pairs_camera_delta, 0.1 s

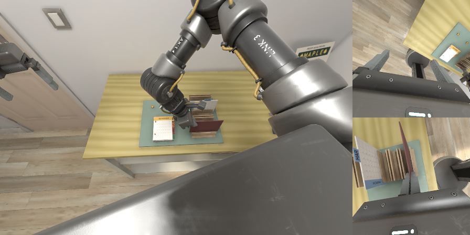R 80 25 608, 49 44 75, 6 85 -53, 2. L -424 -79 399, 0 54 84, 94 -29 19, 110. Base. Head -20 57. Camera 1455, 0 -54 -84

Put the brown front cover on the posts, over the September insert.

R: position x=-20 y=-19 z=-27 rotation rx=+0.5 ry=-5.7 rz=-0.5 grip=-1 | L: position x=+0 y=+0 z=+0 | base forward=+0 left=+0 turn_left=+0.0
